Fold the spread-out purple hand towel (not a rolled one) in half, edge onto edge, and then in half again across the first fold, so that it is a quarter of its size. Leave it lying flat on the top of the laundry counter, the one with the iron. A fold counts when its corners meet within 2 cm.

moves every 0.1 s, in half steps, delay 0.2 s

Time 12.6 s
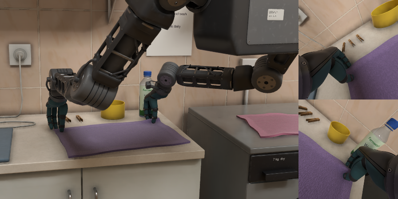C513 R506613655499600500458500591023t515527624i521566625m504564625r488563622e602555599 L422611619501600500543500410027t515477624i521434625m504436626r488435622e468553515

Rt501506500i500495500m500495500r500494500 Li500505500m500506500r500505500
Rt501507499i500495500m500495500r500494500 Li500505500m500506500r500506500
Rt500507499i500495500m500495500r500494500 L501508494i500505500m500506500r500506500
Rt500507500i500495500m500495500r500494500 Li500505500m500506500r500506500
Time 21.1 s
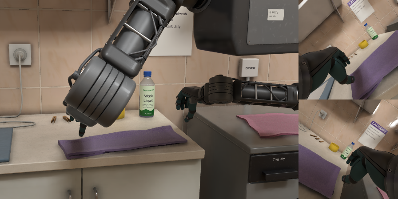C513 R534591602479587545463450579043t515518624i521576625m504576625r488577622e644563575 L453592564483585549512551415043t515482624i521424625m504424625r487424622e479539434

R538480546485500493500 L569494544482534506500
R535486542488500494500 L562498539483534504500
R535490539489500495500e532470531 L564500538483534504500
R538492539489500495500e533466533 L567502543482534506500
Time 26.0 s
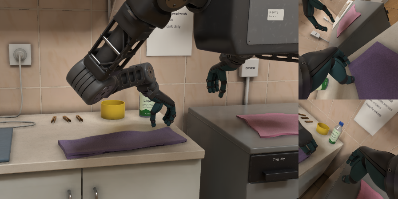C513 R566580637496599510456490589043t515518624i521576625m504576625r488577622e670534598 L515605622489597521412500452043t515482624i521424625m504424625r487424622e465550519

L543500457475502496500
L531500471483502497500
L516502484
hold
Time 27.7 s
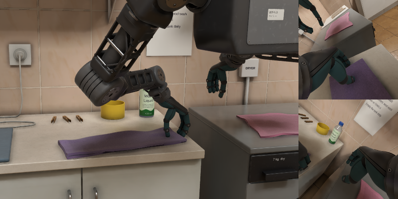C513 R566580637496599510456490589043t515518624i521576625m504576625r488577622e670534598 L527611609494600497410493456044t516483624i521424625m504424625r487424622e470552522

hold
Lt499495500i500505500m500504500r500506500
Lm500505500
L498506497r500506500
L499506498t499495500i500505500m500505500r500506500
Li500504500m500505500r500506500
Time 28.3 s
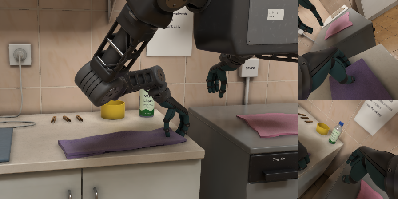C513 R566580637496599510456490589043t515518624i521576625m504576625r488577622e670534598 L527611609494600497410493456038t516482624i521428625m504428625r487429622e470552522

Lt500495500i500504500m500505500r500506499
Lt499500500i500505500m500505500r500506499
Lm500505500r500506500
Lt499500500i500505500m500505500
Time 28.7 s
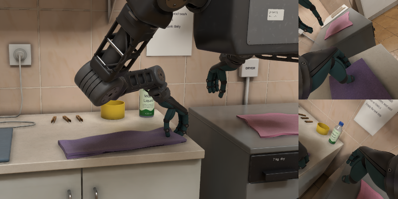C513 R566580637496599510456490589043t515518624i521576625m504576625r488577622e670534598 L527611609494600496410493456032t516481625i521433625m504434625r487436622e470551522

Li500505500m500505500r500505500
L499504498i500505500m500505500r500506500
Li500505500m500505500r500506500
L499506498i500506500m500505500r501506500
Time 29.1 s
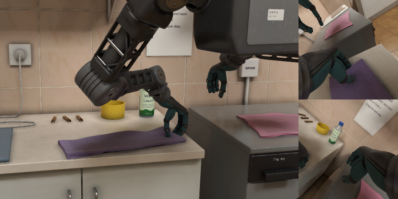C513 R566580637496599510456490589043t515518624i521576625m504576625r488577622e670534598 L527611609494600496410493456027t515482625i521439625m504440625r487442622e470551522

Li500506500m500506500r501506499
Li500506500m500506500r500506499
Li500507499m500506499
Li500507499m500507499
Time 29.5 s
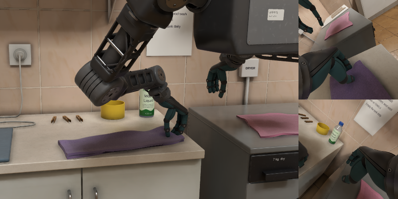C513 R566580637496599510456490589043t515518624i521576625m504576625r488577622e670534598 L527611609494600497410493456021t515482625i521446626m504447626r488450622e470552522

Lt500487498i499505498m500503498
Lt502471493i498513494m500507496
L499508498t504456485i498520490m501511494
Lt505457482i498518490m501512494
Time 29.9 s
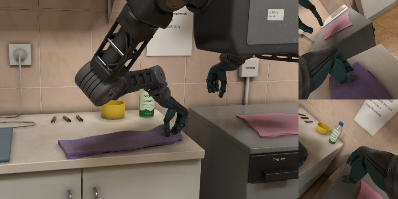C513 R566580637496599510456490589043t515518624i521576625m504576625r488577622e670534598 L527611609494600496410493456011t515479624i520454624m504451625r487453621e470552522

L502506499t506458481i498519489m502512494
Lt506458480i498520488
Lt506457480
hold
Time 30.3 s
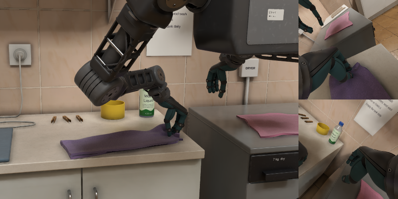C513 R566580637496599510456490589043t515518624i521576625m504576625r488577622e670534598 L526611609494600497410493456002t515472624i521456623m504453625r487453621e470551522

hold
L497486495500500497500
L486464490503500493500
L470440485504500492500
L452424478505500489500
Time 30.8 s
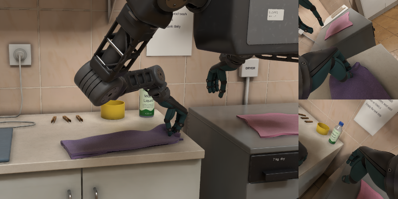C513 R566580637496599510456490589043t515518624i521576625m504576625r488577622e670534598 L526609609495600497410494456002t515470624i521454624m504453625r487453621e468551520

L439422473505500489500
L432430467505500489500t506459480
L427440464505500489500m502513492
L420450461505500487500
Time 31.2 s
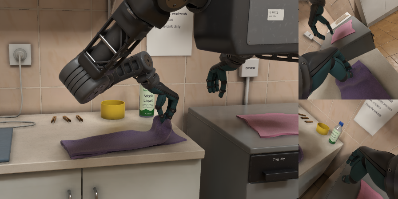C513 R566580637496599510456490589043t515518624i521576625m504576625r488577622e670534598 L517596605501600501410501456002t515470624i521454624m504453625r487453621e460548514

L414462459503500488500
L411472458505500489500
L411484458505500489500
L410496456505500489500
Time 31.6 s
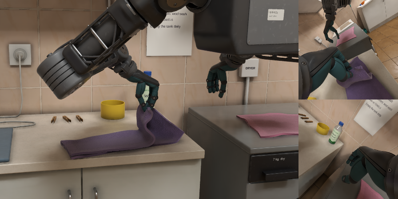C513 R566580637496599510456490589043t515518624i521576625m504576625r488577622e670534598 L501584596510599505411511456001t515470624i521454624m503453626r487453621e450542500

L407508456503500490500m502513492
L409516455503500490500
L410526456503500493500
L416532459503500493500
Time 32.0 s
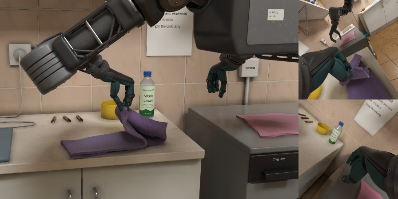C513 R566580637496599509456490589043t515518624i521576625m504576625r488577622e670534598 L482583586517598508412519457001t515469624i521453624m504452626r487453621e445537486

L435528468503500493500
L455522478
L479514491
hold
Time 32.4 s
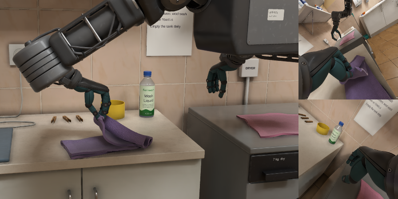C513 R566580637496599510456490589043t515518624i521576625m504576625r488577622e670534598 L464588578523597511413525458001t515469623i521453624m504452626r487453621e444534479

L500500500
hold
hold
hold
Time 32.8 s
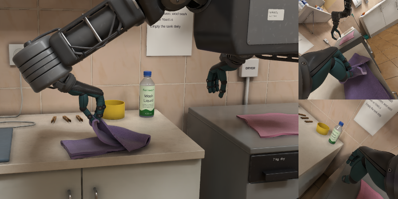C513 R566580637496599510456490589043t515518624i521576625m504576625r488577622e670534598 L462590576523597511413525458001t515469623i521453624m504452626r487453621e444534478

hold
hold
L513488508e494492502
L532476517500498503500
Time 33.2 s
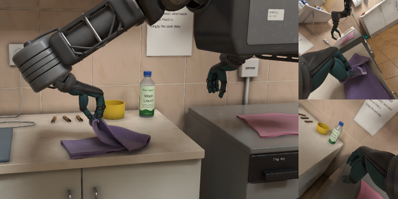C513 R566580637496599510456490589043t515518624i521576625m504576625r488577622e670534598 L462590576523597511413525458001t515469623i521453624m504452626r487453621e444534478

L550464526497498507500
L565456532496500508500
L573454536495500511500
L577456538495500513500
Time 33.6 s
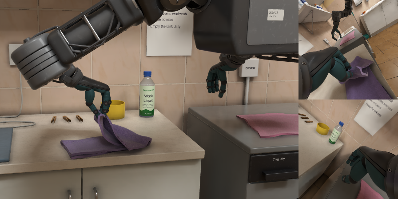C513 R566580637496599510456490589043t515518624i521576625m504576625r488577622e670534598 L468586580520597510413522457001t515469624i521453624m504452626r487453621e443533480

L580462539495500513500
L581470541494500512500
L581490541493500515500
L582510539493500517500
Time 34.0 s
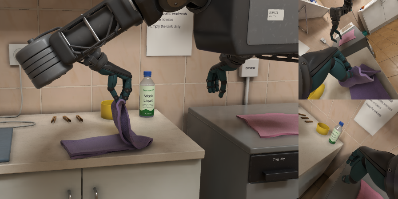C513 R566580637496599510456490589043t515518624i521576625m504576625r488577622e670534598 L483576588511599506411513456001t515469624i521454624m504452626r487453621e443534489

L581528538492500516500
L576538537493500515500
L568544533497500512500
L559546527496500508500
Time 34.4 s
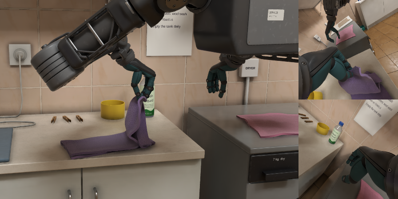C513 R566580637496599510456490589043t515518624i521576625m504576625r488577622e670534598 L500578596500600500410500456001t515470624i521454624m504452626r487453621e448539504

L552550524496500505500
L546550523499500506500
L534542517
L523530511500500503500
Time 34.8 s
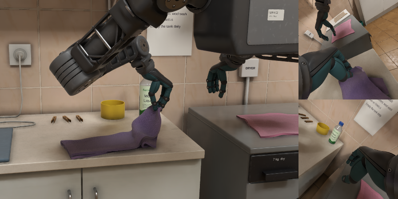C513 R566580637496599510456490589043t515518624i521576625m504576625r488577622e670534598 L513588603493600496411492456001t515470624i521454624m504452626r487453621e456544516

L511516505
hold
hold
hold
